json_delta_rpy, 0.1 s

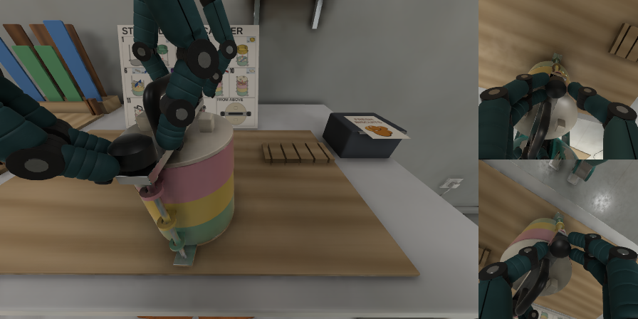R 283 67 183, 0 0 -100, -56 83 0, 24, tips 0 -21 145, 12 19 146, -12 20 147. L 427 61 182, 0 0 -100, 25 -97 0, 23, tips 0 20 145, 12 -19 146, -12 -21 147. Base. Head 0 37. Camera 195 0 234, 80 0 -60, 0 -100 0

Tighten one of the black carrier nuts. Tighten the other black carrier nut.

{"right": {"position": {"x": 0.6, "y": 0.2, "z": -0.3}, "rotation": {"roll": 0.0, "pitch": 0.3, "yaw": 9.8}, "middle": {"middle_x": 0.0, "middle_y": 1.2, "middle_z": 0.0}}, "left": {"position": {"x": 0.1, "y": 1.0, "z": -0.4}, "rotation": {"roll": 0.0, "pitch": 0.0, "yaw": 10.0}}}
